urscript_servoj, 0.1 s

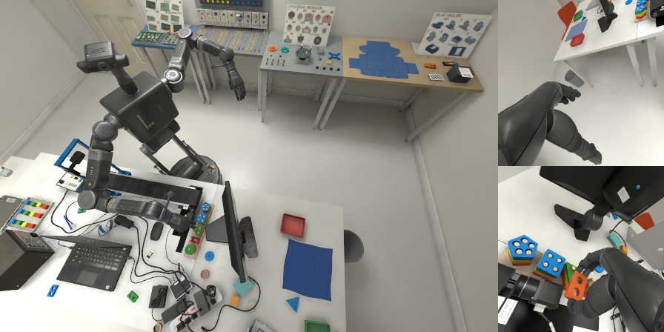R joints 43 56 -49 95 56 -55 16, 523 -303 111, -1 0 -100, 96 29 -1, 47, tips 15 16 124, 24 78 126, 7 78 125, -10 43 56, -22 41 51. L joints 76 125 -74 122 118 -55 -33, 246 472 300, 1 0 -100, -91 42 -1, 96, tips 15 12 123, 21 -106 124, 4 -106 125, -13 -107 122, -28 -104 102. Torso joints 311. Base. Camera 945 -242 1163, -31 35 -88, 79 61 -3
servoj([0.7588, 0.9696, -0.8591, 1.6626, 0.9726, -0.9630, 0.2818]) # right
rq_move(129) # right
set_thumb([0.015, 0.016, 0.124]) # right
set_index([0.024, 0.078, 0.126]) # right
set_middle([0.007, 0.078, 0.125]) # right
set_ring([-0.010, 0.043, 0.056]) # right
set_little([-0.022, 0.041, 0.051]) # right
servoj([1.3200, 2.1771, -1.2839, 2.1362, 2.0638, -0.9583, -0.5690]) # left
rq_move(0) # left
set_thumb([0.015, 0.012, 0.123]) # left
set_index([0.021, -0.106, 0.124]) # left
set_middle([0.004, -0.106, 0.125]) # left
set_ring([-0.013, -0.107, 0.122]) # left
set_little([-0.028, -0.104, 0.102]) # left
set_torso([0.311])
set_base([0.000, 0.000, 0.0000])

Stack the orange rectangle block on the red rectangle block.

servoj([0.8178, 0.9023, -0.8686, 1.4290, 1.1140, -0.9035, 0.0005]) # right
rq_move(169) # right
set_thumb([0.016, 0.032, 0.122]) # right
set_index([0.022, 0.068, 0.124]) # right
set_middle([0.006, 0.071, 0.124]) # right
set_ring([-0.010, 0.044, 0.055]) # right
set_little([-0.021, 0.041, 0.051]) # right
set_base([0.000, 0.000, 0.0001])
